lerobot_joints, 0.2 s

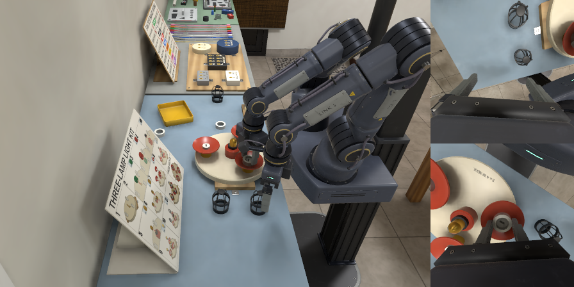R joints -88 67 -59 109 50 54 153, 320 69 96, 0 0 -100, -54 84 0, 42. L joints 5 1 -8 129 -26 48 -18, 298 300 161, 0 0 -100, -39 -92 0, 110. Torso joints 523. Base. Camera 504 967 854, -6 -79 -61, -100 5 2
{"right_j1.pos": -88.5, "right_j2.pos": 67.3, "right_j3.pos": -58.7, "right_j4.pos": 109.2, "right_j5.pos": 50.4, "right_j6.pos": 53.8, "right_j7.pos": 152.6, "right_grip.pos": 38, "left_j1.pos": 5.3, "left_j2.pos": 0.6, "left_j3.pos": -7.7, "left_j4.pos": 129.5, "left_j5.pos": -26.3, "left_j6.pos": 48.2, "left_j7.pos": -18.5, "left_grip.pos": 100, "t1.pos": 523.2, "forward.pos": 0.0, "left.pos": 0.0, "turn_left.pos": 0.0}

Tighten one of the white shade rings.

{"right_j1.pos": -89.1, "right_j2.pos": 68.3, "right_j3.pos": -59.7, "right_j4.pos": 109.1, "right_j5.pos": 51.6, "right_j6.pos": 54.8, "right_j7.pos": 158.2, "right_grip.pos": 28, "left_j1.pos": 5.3, "left_j2.pos": 0.6, "left_j3.pos": -7.7, "left_j4.pos": 129.5, "left_j5.pos": -26.3, "left_j6.pos": 48.1, "left_j7.pos": -18.5, "left_grip.pos": 100, "t1.pos": 523.2, "forward.pos": 0.0, "left.pos": 0.0, "turn_left.pos": 0.0}
